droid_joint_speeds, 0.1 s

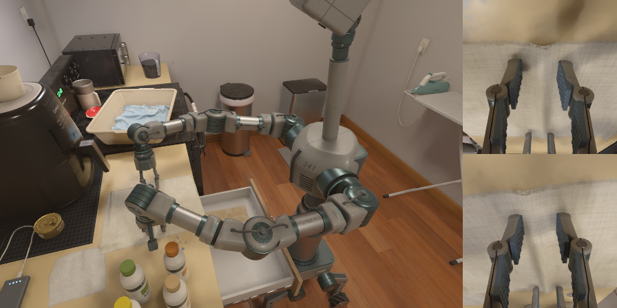R joints 108 15 -87 40 -76 93 -64, 691 -131 458, -1 26 -97, -100 -2 1, 33. L joints 102 12 -72 45 -89 96 -54, 680 79 458, 1 -26 -97, 100 2 0, 36. Torso joints 221. Base. Camera 568 614 1170, -21 -75 -62, -97 26 1

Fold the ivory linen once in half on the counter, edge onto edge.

[-0.02, 0.00, 0.00, -0.02, 0.00, -0.01, -0.02, 0.65, 0.00, -0.04, 0.00, -0.08, 0.00, -0.01, -0.05, 0.63, -0.002, 0.003, 0.000, 0.00]
